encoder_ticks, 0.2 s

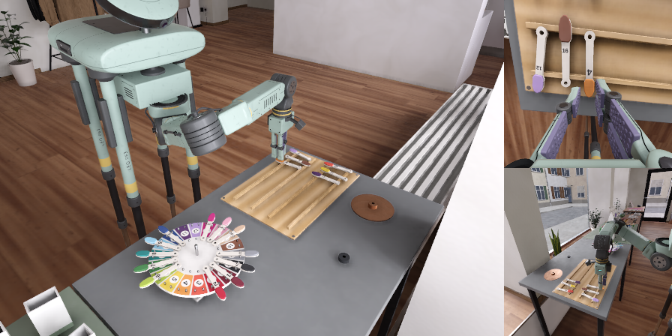R joints 22 111 -75 124 -65 90 92, 489 266 48, 0 0 -100, 22 -98 0, 23. Torso joints 551. Base. Camera 1204 -535 690, -61 57 -55, 68 73 -1
2294,3307,1191,3455,1307,3071,3095,23,551,0,0,2048

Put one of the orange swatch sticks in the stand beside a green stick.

2296,3304,1187,3457,1303,3069,3094,23,551,0,0,2048
